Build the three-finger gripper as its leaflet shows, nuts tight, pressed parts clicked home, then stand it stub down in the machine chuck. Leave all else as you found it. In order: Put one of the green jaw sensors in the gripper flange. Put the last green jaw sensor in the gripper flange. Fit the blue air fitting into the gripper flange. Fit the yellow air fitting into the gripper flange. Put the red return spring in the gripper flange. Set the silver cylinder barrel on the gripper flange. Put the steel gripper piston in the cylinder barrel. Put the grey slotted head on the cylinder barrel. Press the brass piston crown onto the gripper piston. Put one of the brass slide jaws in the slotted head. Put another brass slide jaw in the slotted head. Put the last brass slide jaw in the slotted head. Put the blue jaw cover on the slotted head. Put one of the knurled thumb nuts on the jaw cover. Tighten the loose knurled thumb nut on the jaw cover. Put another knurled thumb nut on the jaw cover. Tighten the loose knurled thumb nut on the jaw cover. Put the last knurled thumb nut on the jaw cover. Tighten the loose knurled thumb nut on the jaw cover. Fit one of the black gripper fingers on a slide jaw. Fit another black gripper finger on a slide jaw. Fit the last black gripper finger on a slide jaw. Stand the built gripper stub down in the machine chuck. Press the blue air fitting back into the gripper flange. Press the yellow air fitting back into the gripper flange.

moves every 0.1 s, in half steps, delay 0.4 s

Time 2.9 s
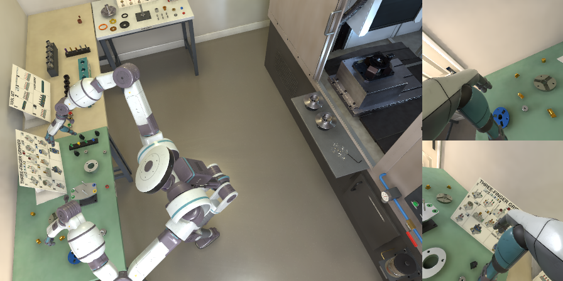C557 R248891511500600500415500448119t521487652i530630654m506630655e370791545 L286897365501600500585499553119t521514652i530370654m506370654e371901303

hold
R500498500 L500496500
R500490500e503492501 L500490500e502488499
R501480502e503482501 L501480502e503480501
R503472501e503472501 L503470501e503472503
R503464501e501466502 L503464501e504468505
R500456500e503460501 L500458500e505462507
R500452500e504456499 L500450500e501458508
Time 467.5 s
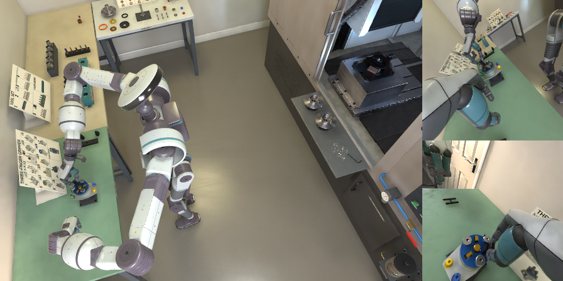C557 R274906446503600493429498430005t521541652i524574655m509556579e282821580 L303902369500600500535499406019t522469653i523415655m509445593e409808317

R498506501
hold
hold
R500500500 L497490499
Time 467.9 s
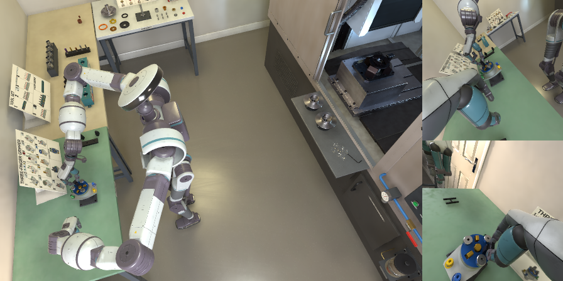C557 R274907446503600493429497430005t521540652i524574655m509556579e282822580 L304902369500600500535499406019t522469653i523415655m509445593e409808317

hold
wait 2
R500500500 L498494501499500503500
hold
hold
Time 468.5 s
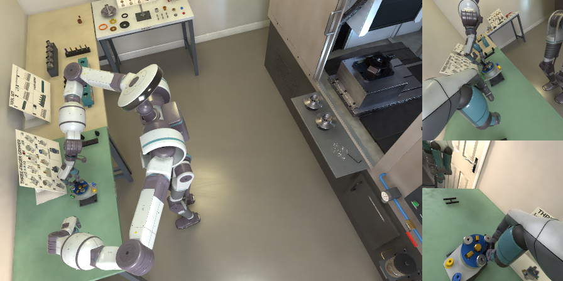C557 R274907446503600493429498430005t521540652i524574655m509556579e282822580 L303900369500600500535499406019t522469653i523415655m509445593e410808317

hold
hold
Rt500504499i500496499
Rt500499500i500501500
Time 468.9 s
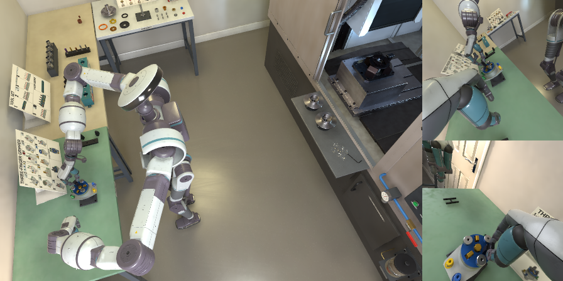C557 R274907446503600493429498430005t521540652i524574655m509556579e282822580 L303899369499600499535499406019t522469653i523415655m509445593e410808317

hold
Rt500499500i500501500
Rt500499500i500501500
Rt500499500i500502500
Rt500497500i499503500
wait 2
Ri500502500m500498504
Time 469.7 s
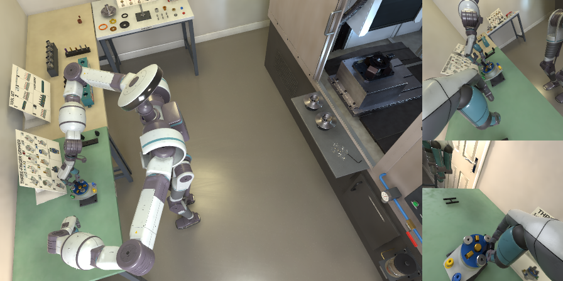C557 R274907446503600493429498430008t521538653i524576655m509556579e282822580 L303900369499600499535499406019t522469653i523415655m509445593e410808317

R498486501i500502500m500499505
R499470503m500500507
R494454522500498500500i500501500m500500504
R487448553500496500500m500497506e523458558
R474462581500492500500m500498505e537460580
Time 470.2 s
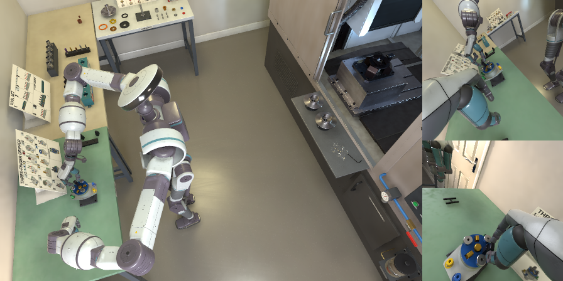C557 R274907446503600493429498430011t521536653i523579655m509556580e282822580 L303900369499600499535499406019t522469653i523415655m509445593e410808317

R470492596502488499500m500500506e545476590
R467516601502488499500m500501503e550490588 L501500502
R467520601503488501500m500501502e553492584
R467520600503488501500e555492579
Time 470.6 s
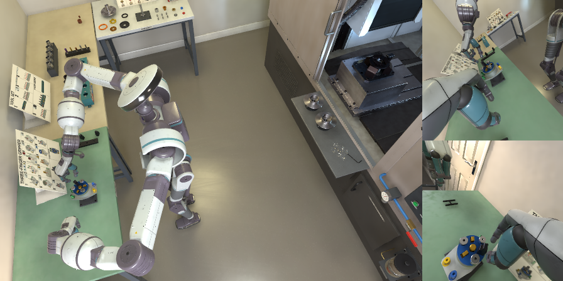C557 R273898450503600493430497429012t521536653i523581655m509554587e284817586 L303900368499600499535500406019t522469653i523415655m509445593e410808317

R469524601502488499500e554494571
R467522600502488499500e553492567
R467522601503488501500m500500501e552494561
R467522601503488501500e552496555
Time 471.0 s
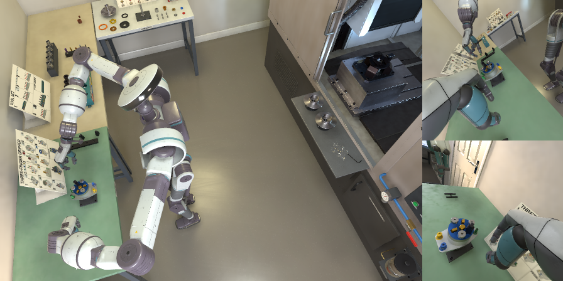C557 R266899471502600495436498423012t521536653i523581655m509554592e295813605 L303899369499600499535499406019t522469653i523415655m509445593e411808317

R467522601503486501500e551498551
R469524601503486501500e548502545
R469524599503488501500e544506540
R467520600503488501500e545508538
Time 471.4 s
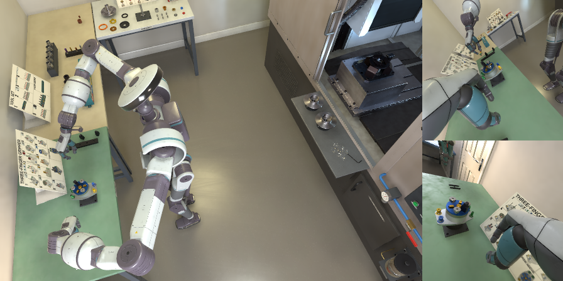C557 R260904492502600497443499418012t521536653i523581655m509554592e306812619 L303900369499600499535499406019t522469653i523415655m509445593e410808317

R469524601503488501500e541512533
R469522601503486501500e537512528
R469524601503486501500e533514523
R468530597503488501500e526514517
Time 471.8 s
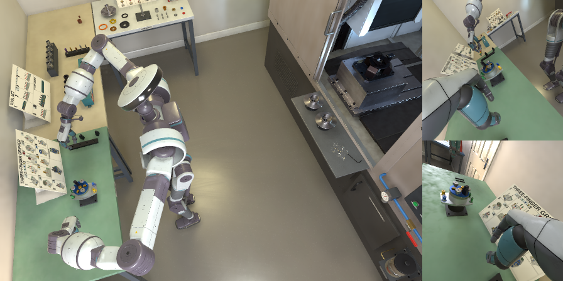C557 R253909514501600498452499412012t521536653i523581655m509554593e317812629 L303899369499600499535499406019t522469653i523415655m509445593e410808317

R470546592503490501500e518516512
R478558574503492501500e503518503
R485566549e494516496
R490556523
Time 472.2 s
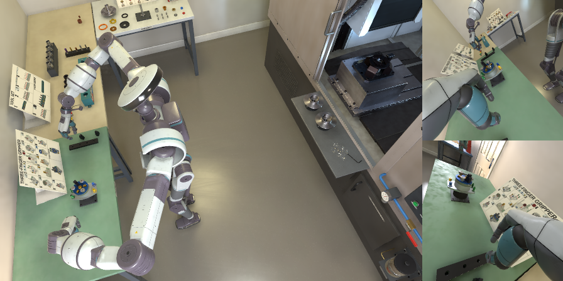C557 R247913535501600499460500408012t521536653i523581655m509554593e326815636 L303899369499600499535499406019t522469653i523415655m509445593e410808317

R497544508
R501528502
hold
hold
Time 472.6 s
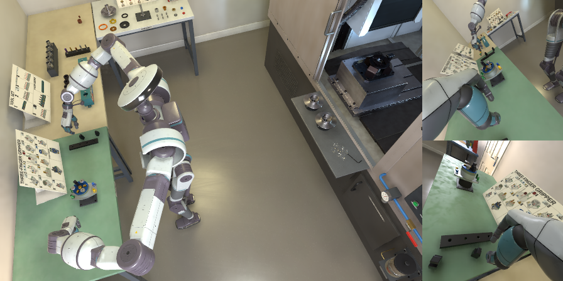C557 R242925551500600500466500406012t521536653i523581655m509554593e327819637 L303900369499600499535499406019t522469653i523415655m509445593e410808317

hold
R502502499t500498501i499501500
R507506495t500495501i499505500
R515512490t501494501i499506500
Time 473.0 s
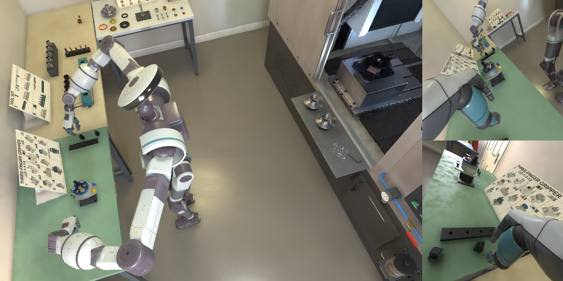C557 R241931552500600500466500406012t521536653i523581655m509554593e325821635 L303900369499600499535499406019t522469653i523415655m509445593e410808317

R521518487498502501500t501495500
R519520488
R514522492
R509522494
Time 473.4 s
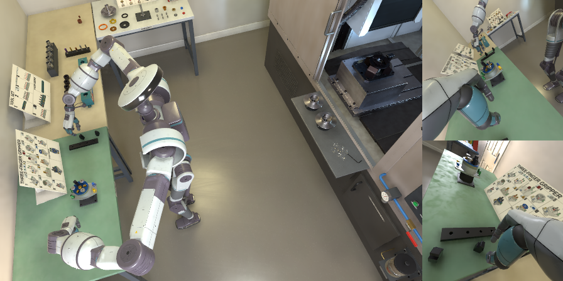C557 R242931551500600500466501406014t521534653i523582655m509554593e325821635 L303899369499600499535499406019t522469653i523415655m509445593e410808317

R504518499
R500512500
hold
R500502500
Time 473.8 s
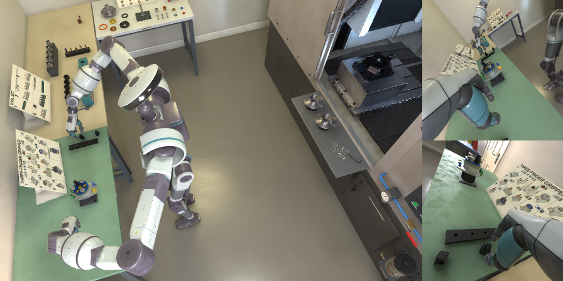C557 R245935549500600500465500406021t522529653i522587655m509554593e326822635 L303900369499600499535499406019t522469653i523415655m509445593e410808317

hold
hold
Rt500505500i501496500
Rt500507500i501495500
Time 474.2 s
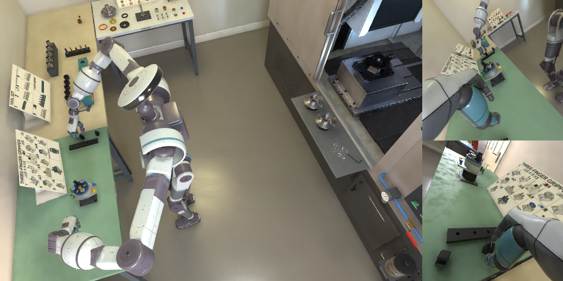C557 R246938549500600500465500406022t522529653i522587655m509554593e325823635 L303900369499600499535499406019t522469653i523415655m509445593e410808317

Ri501495500
Rt500505500i500495500
Rt500504500i500495500
Rt500504500i500495500
Rt500504500i501495500
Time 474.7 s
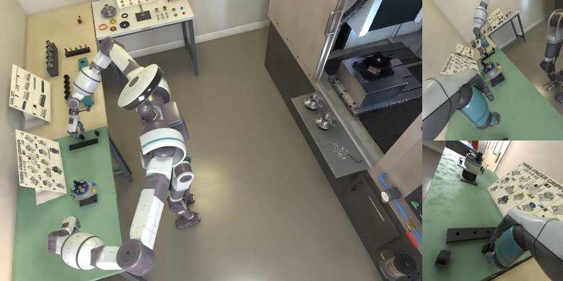C557 R246938549500600500465500406015t522534653i523583655m509554593e325823635 L303900369499600499535499406019t522469653i523415655m509445593e410808317

Rt500504500i501495500
Rt500505500i501495500
Rt500502499i500498499
Rt500505498i501495498m500500498
